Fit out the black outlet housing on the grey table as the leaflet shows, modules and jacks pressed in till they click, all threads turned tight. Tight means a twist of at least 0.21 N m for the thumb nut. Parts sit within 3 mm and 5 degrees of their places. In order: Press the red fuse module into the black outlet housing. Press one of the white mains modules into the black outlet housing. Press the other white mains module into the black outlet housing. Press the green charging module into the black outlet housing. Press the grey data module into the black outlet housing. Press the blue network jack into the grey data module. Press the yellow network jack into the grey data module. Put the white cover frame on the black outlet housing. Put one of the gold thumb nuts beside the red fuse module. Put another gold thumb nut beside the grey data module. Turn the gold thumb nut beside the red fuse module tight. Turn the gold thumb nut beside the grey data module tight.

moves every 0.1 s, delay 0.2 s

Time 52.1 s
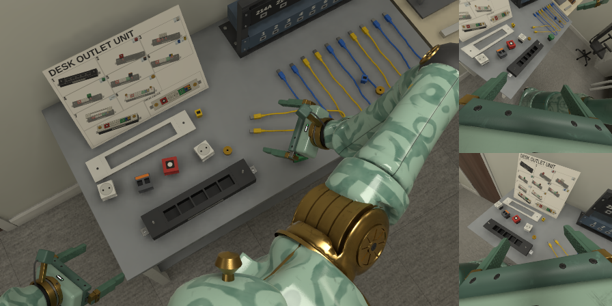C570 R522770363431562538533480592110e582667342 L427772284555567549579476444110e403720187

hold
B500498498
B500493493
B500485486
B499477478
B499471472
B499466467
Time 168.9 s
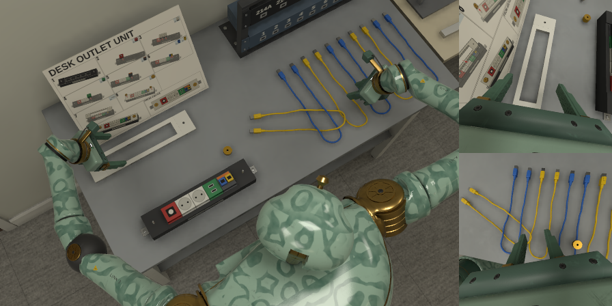C570 R594830417468590528566500575036e650756344 L413839374551580530551500414089e413786291

R551508507498517498500
R543511506498516498500
R531515504499512498500
R519517503499508498500
R509511501500504499500
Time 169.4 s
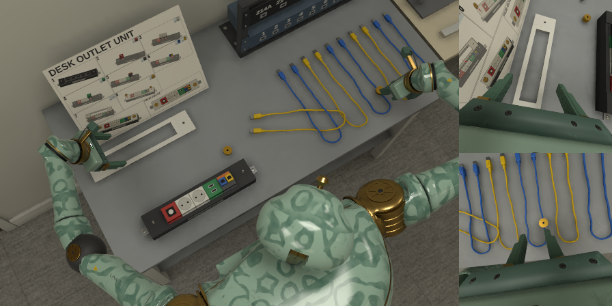C570 R619836421479592532584500554036e652753341 L413839374551580530551500414089e413786291

hold
hold
R500499499500500500500
R500500500
L502500501
L508503505500501500500
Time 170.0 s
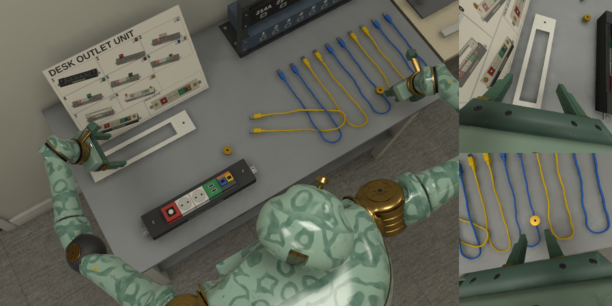C570 R621839421481593532586500551036e651754342 L413839374551580530551500414089e413786291

L515507509
L523511514
L527513517
L525515515500501501500
L520516512
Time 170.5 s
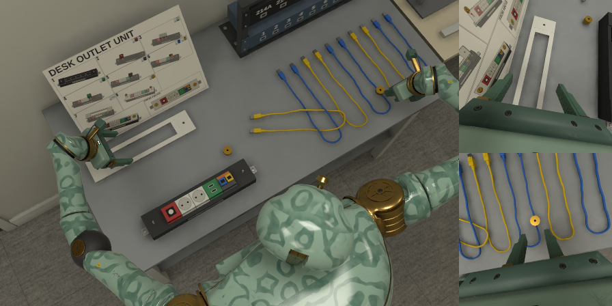C570 R621839421481593532586500551036e651754342 L420843379552580530550500414089e417789296

L514517509
L509517506
L506517503
L503514501
L502508501
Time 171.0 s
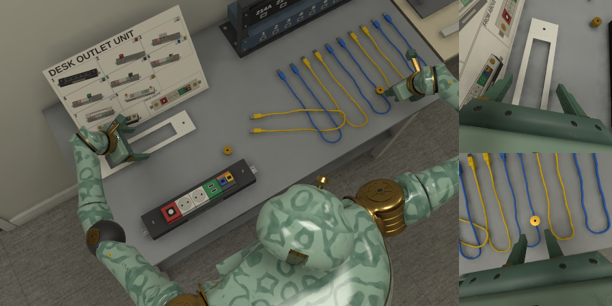C570 R621839421481593532586500551036e651754342 L428852384551581529550500413089e424792301

L500503500
L500500500
hold
hold
hold
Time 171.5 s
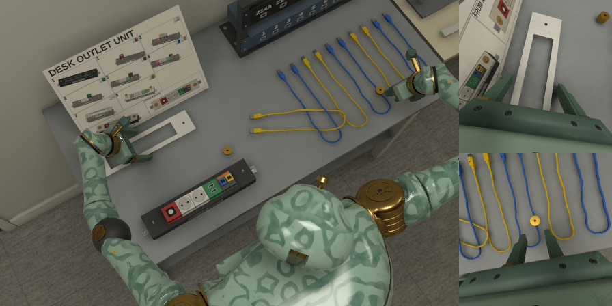C570 R621839421481593532586500551036e651754342 L429855384551581529550500413089e425793302

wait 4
L499499499
hold
hold
hold
L500502500
L500503500501500500496
hold
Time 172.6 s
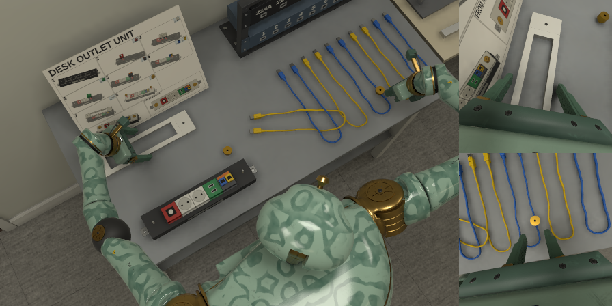C570 R621839421481593532586500551036e651754342 L429856384551581529550500413089e425793302

hold
L500500500
L500500500500500500475
hold
hold
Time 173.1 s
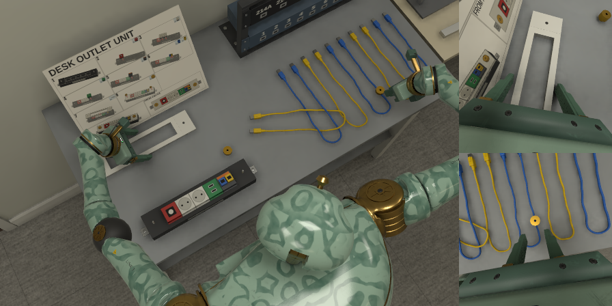C570 R621839421481593532586500551036e651754342 L429856384551581530550501413074e425793302

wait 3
L500487499
L501472499
L504457497500500499500
L509452492
L520458481e478498471
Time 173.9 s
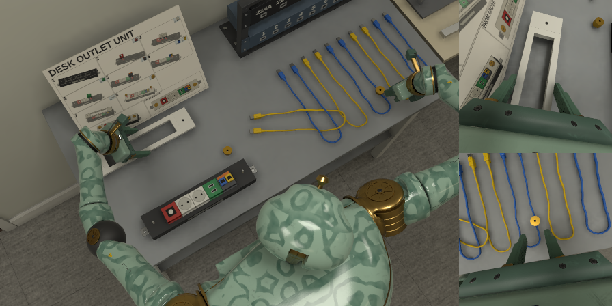C570 R621839421481593532586500551036e651754342 L429846384551581530550501413074e420791298

L532469470
L539481462
L542488460
L543493460
L543494460
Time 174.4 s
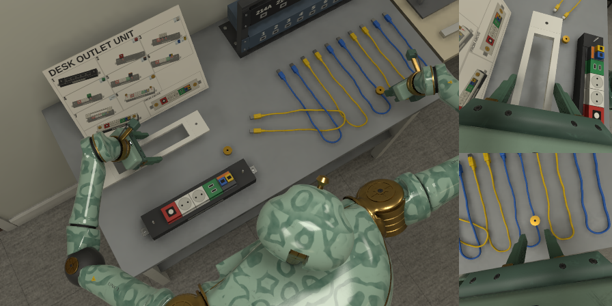C570 R621839421481593532586500551036e651754342 L445832369550581530551501414074e410792280

L543497460
L543500460
L542504462499500499500
L538507465
L527512474
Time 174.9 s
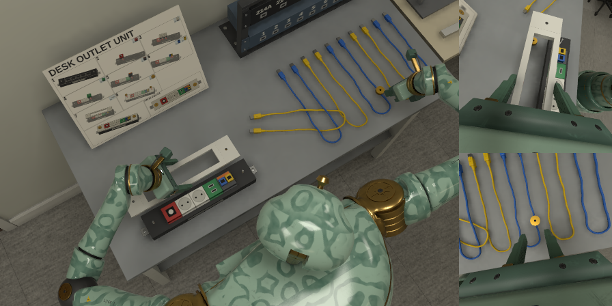C570 R621839421481593532586500551036e651754342 L467831348550581530551501414074e407797267

L516515485
L508511493
hold
hold
hold
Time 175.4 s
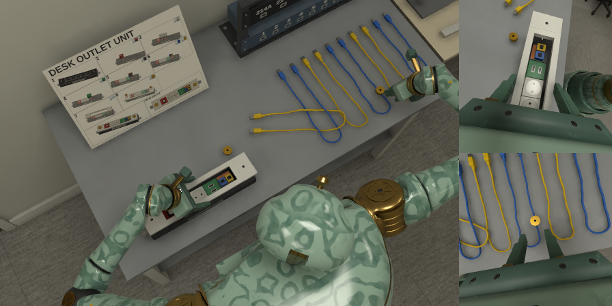C570 R621839421481593532586500551036e651754342 L475836341551581530551500414074e409800263

hold
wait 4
L499506500
L498512499e504508496
L499514499
L499513499
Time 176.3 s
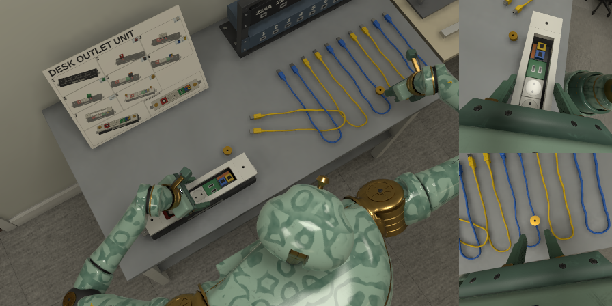C570 R621839421481593532586500551036e651754342 L475839341551581530550500414074e409802263

L500511500
L500509500
L500505500
hold
hold
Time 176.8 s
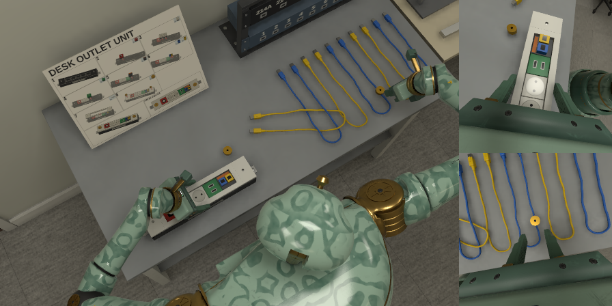C570 R621839421481593532586500551036e651754342 L475845341551581530550500414074e411804262

L500499499500500500500
hold
L500501500
L500504500
L500505500
L500505499
L500505499
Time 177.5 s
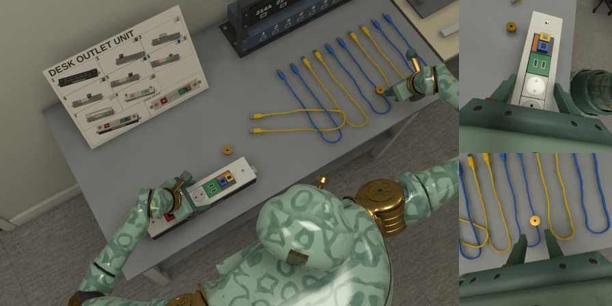C570 R621839421481593532586500551036e651754342 L475846341551581530550500414074e411805261

L500506499
L500507499
L500499500
hold
hold
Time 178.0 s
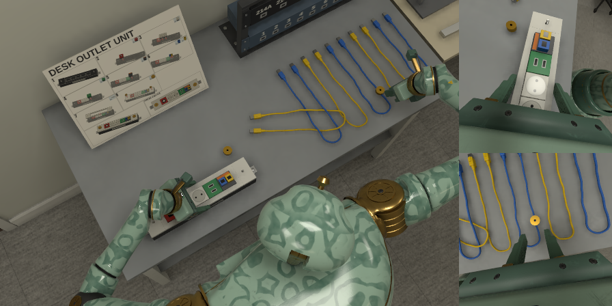C570 R621839421481593532586500551036e651754342 L475847341551581530550500414074e411805261

hold
hold
hold
L500500499500500500515
hold
hold
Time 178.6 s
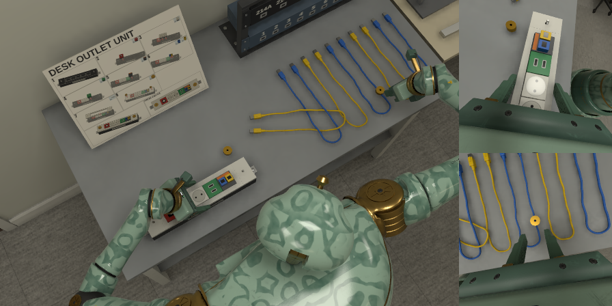C570 R621839421481593532586500551036e651754342 L475847341551580530550500414080e411805261

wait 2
L500499500
L500495500
L500485500500498500500
L499474500499495501495
L499467502499489502500
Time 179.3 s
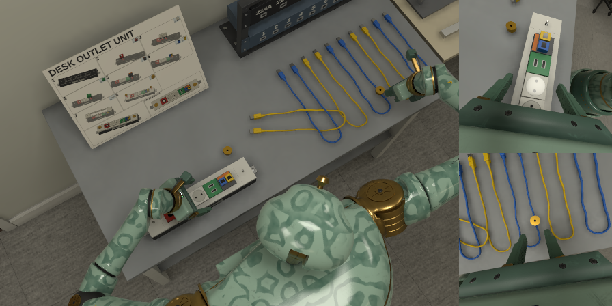C570 R621839421481593532586500551036e651754342 L475844341551581530551500414089e411804261

L501465506499484502496
L505467512498482502500
L508470518498481502496
L508476521498481502500
L509480521498482502496
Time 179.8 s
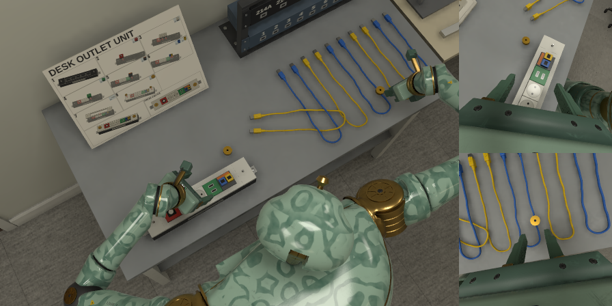C570 R621839421481593532586500551036e651754342 L476826347536583541575500434076e410800270

L510482523497482502500
L511482525497481501496e512483542
L513482525497481501500e511474543
L513484524498482502496e511469541
L512487522498482501500e514470537
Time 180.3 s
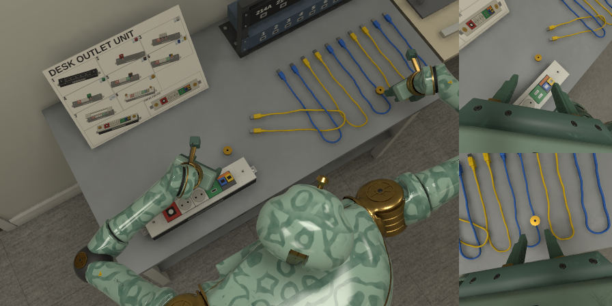C570 R621839421481593532586500551036e651754342 L482818358521586546592499460068e416793291

L512491520497481501496e516473533
L513495517497481501500e519476531
L516500515497482500496e521479528
L518508512497482500500e524485525
L519516507497482500496e525489523
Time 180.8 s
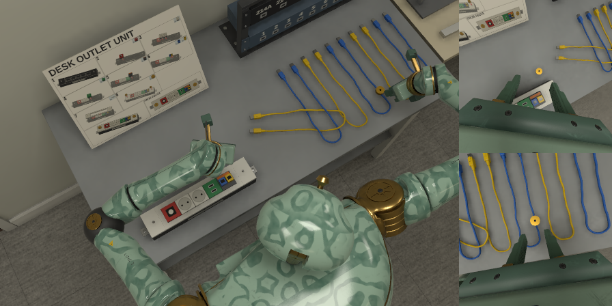C570 R621839421481593532586500551036e651754342 L489814368503589546600500494056e425779309

L518523502498482500500e524493519
L516529499498481500500e523496516
L513531498497481499500e522498514
L510532497497482499500e520500511
L506532497497483499500e518501509
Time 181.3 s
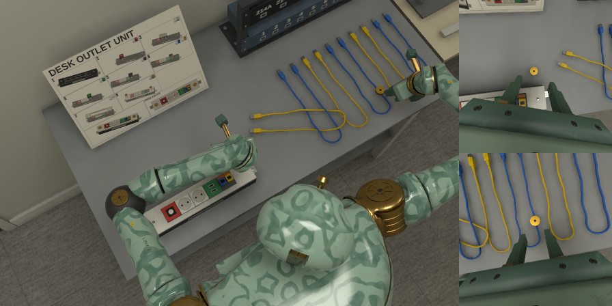C570 R621839421481593532586500551036e651754342 L498827370488591539596500528052e438776318

L503529498498485499497e514501506
L500522498499489499500e509502504
L500512499499493499500e505502502
L500505499e501502500
hold
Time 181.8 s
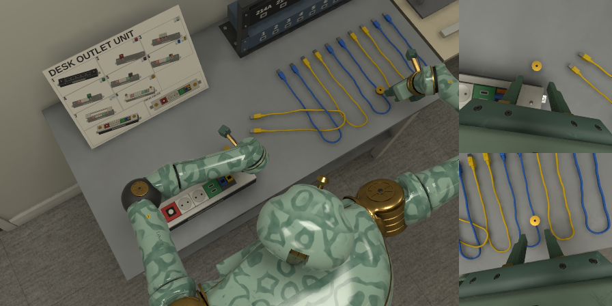C570 R621839421481593532586500551036e651754342 L499840369481593532587501550049e445776322

hold
hold
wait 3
L498502502498500498500
L497504505495500497500e499498500
L495506509492500495500e500497501
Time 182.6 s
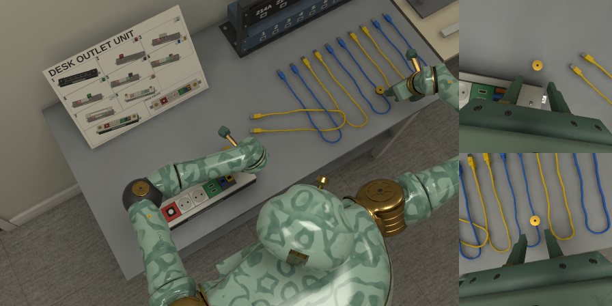C570 R621839421481593532586500551036e651754342 L499841370482593531587500550049e445777321

L494508512489500493500e501501500
L493510512487499492500
L493510511486500491500
L495509509487500491500
L496509507490500493500
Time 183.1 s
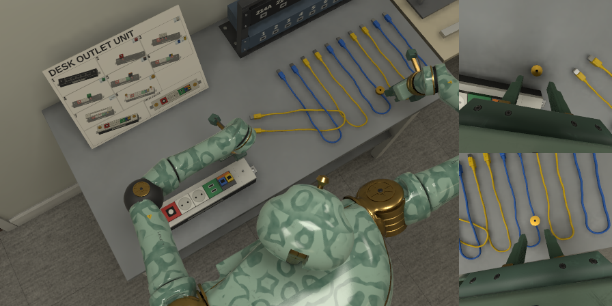C570 R621839421481593532586500551036e651754342 L496846375493599511586500551049e447778322

L496513506494500496500
L496516506
L498517504
L499515502
L500509500
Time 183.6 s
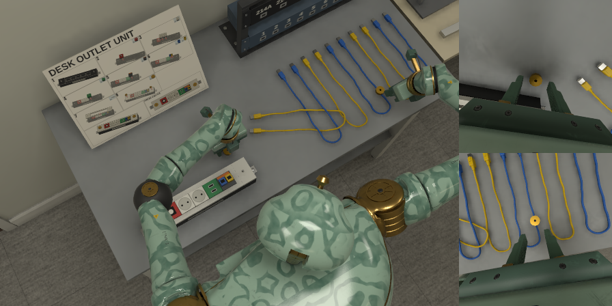C570 R621839421481593532586500551036e651754342 L494853379500600500586500550049e451783322

L500503499
hold
hold
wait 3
L500502499
L500504498500500500496
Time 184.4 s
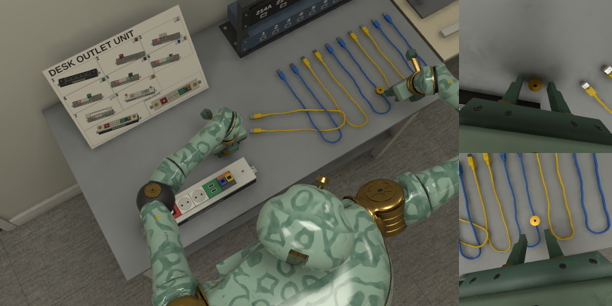C570 R621839421481593532586500551036e651754342 L494856379500600500586500550049e452784322

hold
L501501499
L501500500
hold
hold
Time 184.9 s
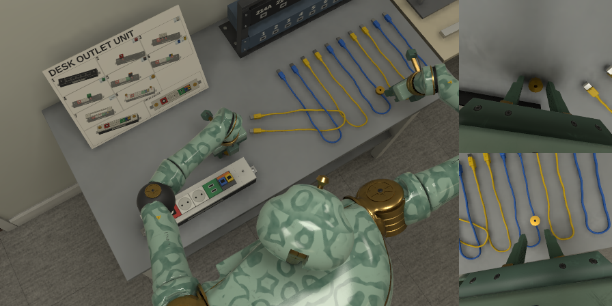C570 R621839421481593532586500551036e651754342 L494857378500600500586500551045e452785322

L500499499500500500469
hold
hold
hold
hold
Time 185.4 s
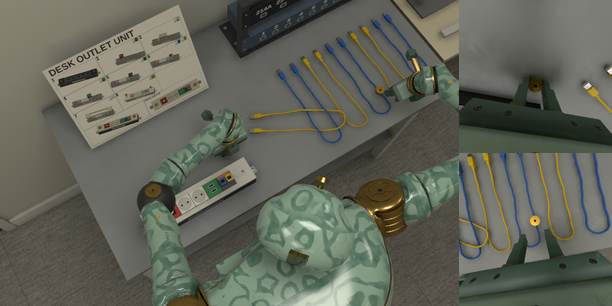C570 R621839421481593532586500551036e651754342 L494857378500600500586500551026e452785322

hold
R499501502498500499503 L500500500
R497504504495500497506
R495508507490500494500
R494511510487500492505
R494512511486500491500
R494512509486501491503
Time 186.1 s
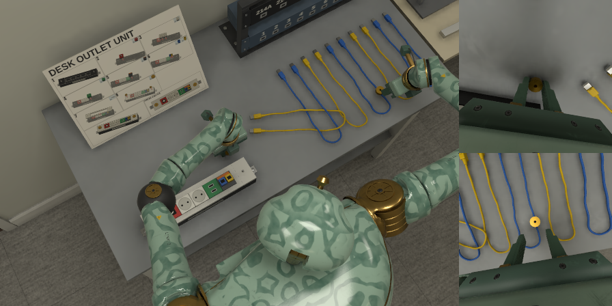C570 R619842424488597520586500551047e648759350 L494857378500600500586500551026e452785322

R495511507487501492500
R496511506489501494500
R496515505494500496500
R497519505
R498519503
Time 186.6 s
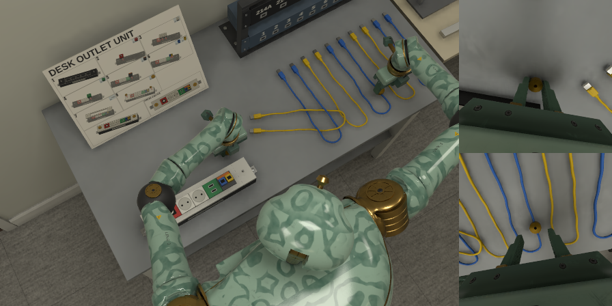C570 R617849428499600500586501550050e638770362 L494857378500600500586500550026e452785322

R499516501
R500509499
R500503499
hold
hold
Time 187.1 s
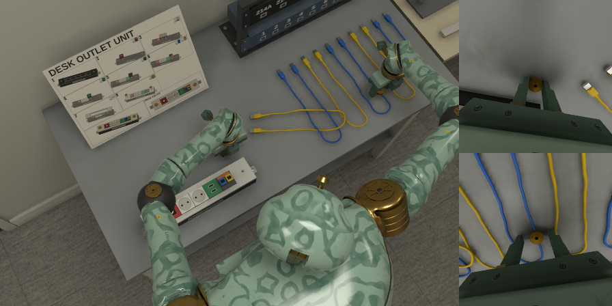C570 R616856429500600500586500551050e636773364 L494857378500600500586500550026e452785322

hold
hold
hold
R501501500
R501503500500500500495
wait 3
R501499500500500500469
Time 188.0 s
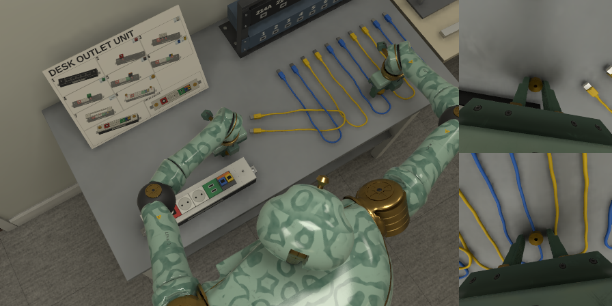C570 R617857429500600500586500551045e635773364 L494857378500600500586500550026e452785322

hold
hold
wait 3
R500493499 L500489499
R500485499 L499476499
R500477499 L498462498
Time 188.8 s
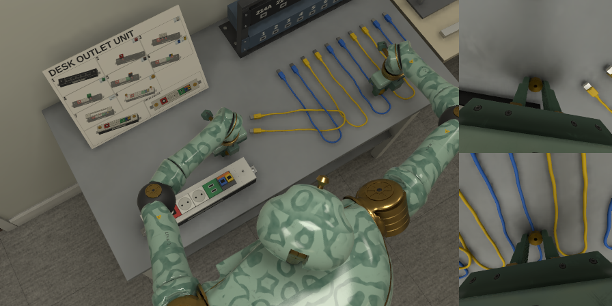C570 R617857429500600500586500551026e636773364 L494857378500600500586500551026e452784322

R499473499 L496455495
R500469500 L486460484
R499467500 L476470472
R499472499 L468481464
R499481499 L466489461
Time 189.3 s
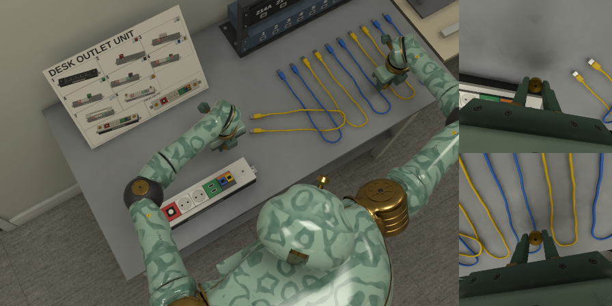C570 R617844429500600500586500551026e639768362 L490838374500600501586500550026e439773319

R500491500 L465494460
L465495460
L464495460
L464496460
L464496460
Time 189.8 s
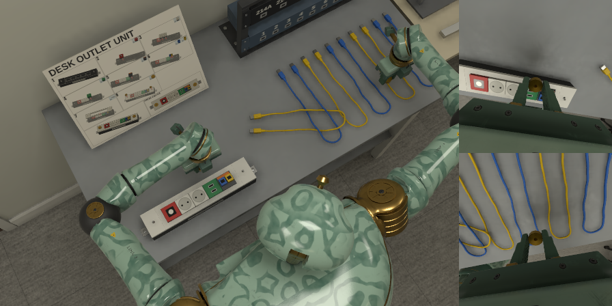C570 R617837429500600500586500551026e639766361 L472833354500600501586499550026e417769303

L465495460
L465495460
L465497460
L466500462
L469503466499500501500
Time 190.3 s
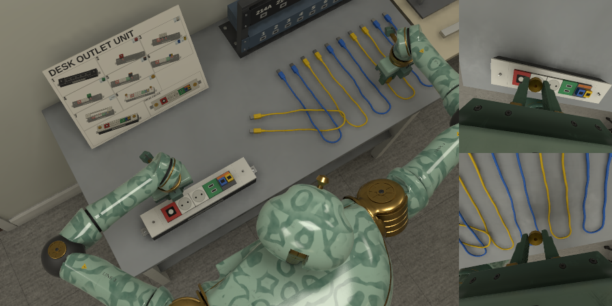C570 R617837429500600500586500551026e639766361 L454830334500600501586499550026e402767279

L478508475
L487512485
L494510493
hold
hold
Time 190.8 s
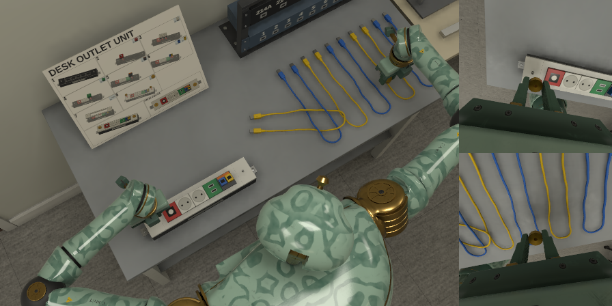C570 R617837429500600500586500551026e639767361 L442834321500600500586500550026e398767265

hold
R490498493500496500500
R478497485500492500500
R466497478500487500500
R458497473499484500500
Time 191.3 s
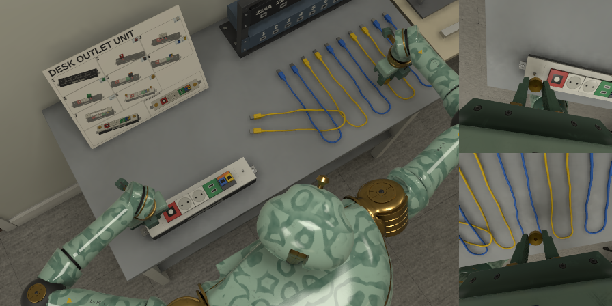C570 R612836426500600500583500555026e640766360 L442834321499600500586501550026e398767265

R454496470499483500500
R453496470499482500500
R452496470499482501500
R452496470499482501500
R453496470499482501500
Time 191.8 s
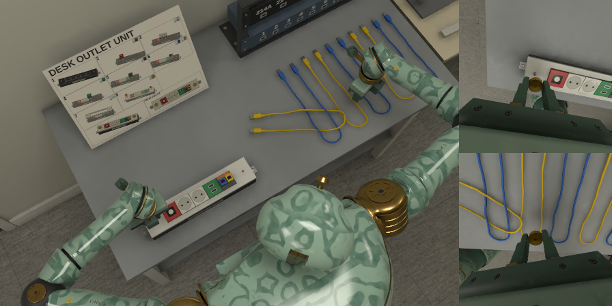C570 R589835411500600500562500578026e640766361 L442834321499600500586500551026e398767265

R453496470500482500500e485506515
R453496470500482500500
R453496470499482500500
R454496470499482500500
R453496470499482501500
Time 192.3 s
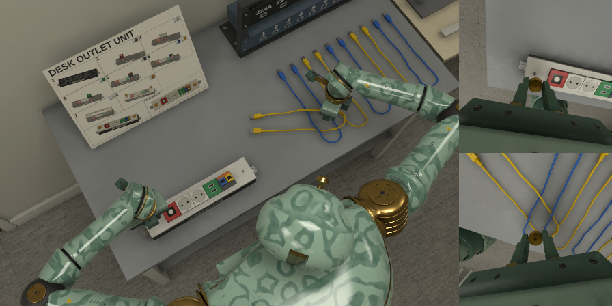C570 R564833396501600500533500594026e631770369 L441834321499600500586501551026e398767265

R453496470500482501500
R453496469500482500500
R454496470500482500500
R454496470499482501500
R454496470499482501500
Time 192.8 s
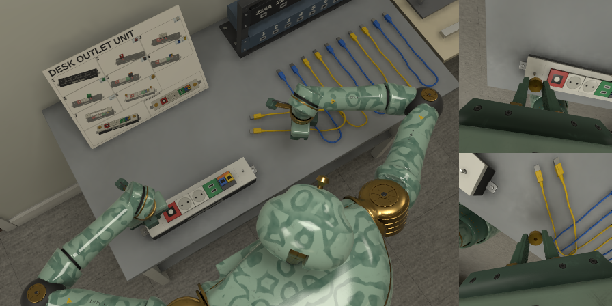C570 R540831380501600500500500600026e612776380 L441834321499600500586501551026e398767265

R454496470500482500500
R455496471500482500500
R456497471500482501500
R462500475499483501500
R470504480500485501500
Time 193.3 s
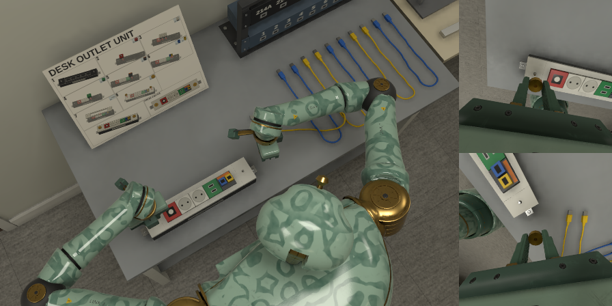C570 R513829364501600500465500594026e585778387 L441834321499600500586501551026e398767265

R479509486500488501500
R486513490500491500500
R493509494
R498503498
hold
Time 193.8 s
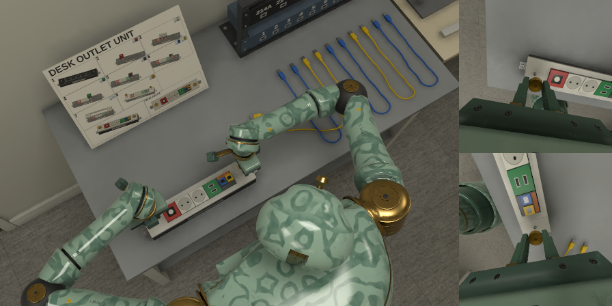C570 R505834358501600500450500587026e572780386 L441834321500600500586500550026e398767265

hold
hold
hold
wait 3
R502508500500500501500 L499509500
R503517500 L498517500
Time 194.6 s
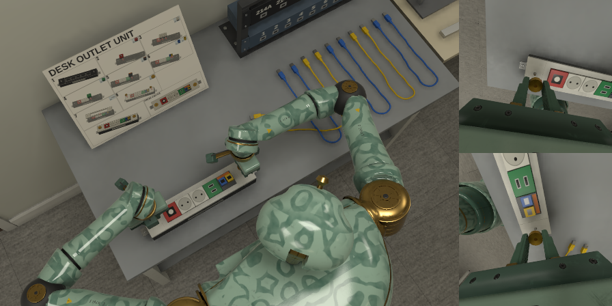C570 R505834358501600500450500587026e572780386 L441834321499600500586500551026e398767265

R503520500 L499519499
R501517499 L500516499
R501514499 L500513499
R501510500 L500510500
R500505500 L501505500500500499500
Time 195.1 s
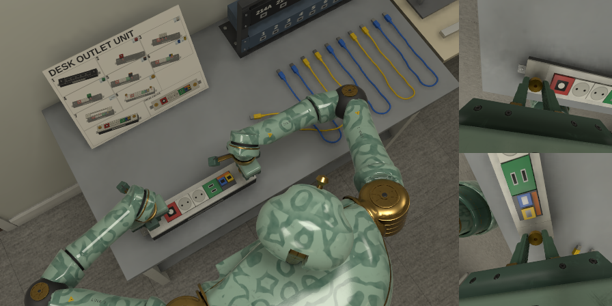C570 R506843358500600500450500587026e574785385 L441843321499600500586501551026e399771265

hold
L500502499500500500500
hold
hold
R500502500500522500500 L500502500500522500500
R500502500500543500500 L500502500500545500500
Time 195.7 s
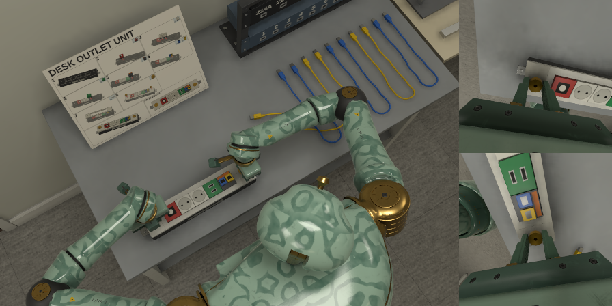C570 R506844358500600500453500588026e574785385 L441844321500600500588500548026e399772265

R500502500500553500500e501507498 L500502500500555500500
R500502500499554500500e501502499 L500502500500556500500
R500502500499554500500e501501499 L500502500500557500500
R500501499499554500500e500501500 L500501500500557501500
R500501499499554500500e500501500 L500501500501556501500
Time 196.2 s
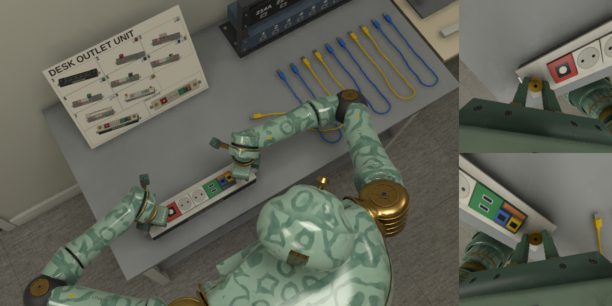C570 R506844358499600500536500593026e574788384 L441844321500600500592500462026e399767267

R500501499499554500500e500502499 L500501500501556500500
R500501499499555500500e501503499 L500501500500556500500
R500501499499554500500e500502499 L500501500500556501500
R500501499499554500500e500501500 L500501500501557501500
R500501499499554500500e500502499 L500501500501557500500
